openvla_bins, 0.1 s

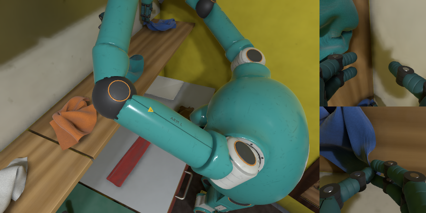R -66 -455 997, -9 60 79, -33 73 -60, 0, tips 0 -6 145, 12 5 147, -12 3 146. L -173 -262 699, -39 19 90, -70 -70 -15, 44, tips 0 31 146, 12 -30 147, -12 -30 147. Base. Camera 1659, -7 -70 -71

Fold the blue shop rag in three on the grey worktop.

128 127 124 128 129 135 0 128 128 128 128 128 128 128 128 128 128 128 128 128 128 128 90 128 128 128 128 128 128 128 128 128 128 128 128
